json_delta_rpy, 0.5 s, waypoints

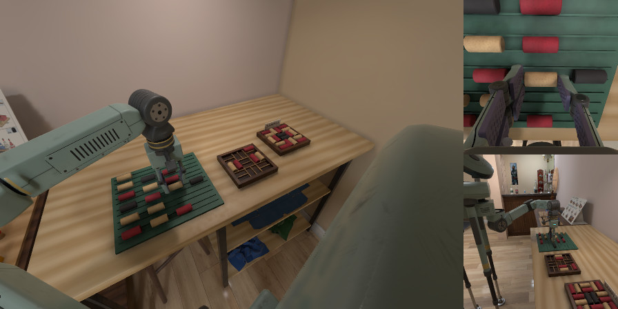R 606 -185 51, 0 0 -100, -25 -97 0, 43. Base. Camera 217 -59 474, 55 -53 -65, -70 -72 0

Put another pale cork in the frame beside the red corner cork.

{"arm": {"position": {"x": -12.6, "y": -79.3, "z": 27.5}, "rotation": {"roll": 0.0, "pitch": 0.0, "yaw": 0.1}, "grip": 0.32}, "base": {"forward": -0.4, "left": 0.5, "turn_left": 0.0}}
